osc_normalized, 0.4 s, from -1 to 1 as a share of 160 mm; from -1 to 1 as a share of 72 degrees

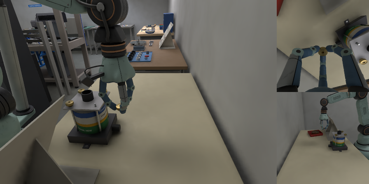R 430 -55 187, 0 0 -100, -38 92 0, 19, tips 0 -18 145, 16 9 145, -14 8 145. Base. Camera 500 -430 431, -4 88 -47, 100 2 -5

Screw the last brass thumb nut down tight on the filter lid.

[-0.463, 0.282, 0.099, 0.004, 0.003, 0.471, 0.94, 0.000, 0.000, 0.000, 0.000, 0.000, 0.000, 0.000, 0.000, 0.000, 0.000, 0.000, 0.000]
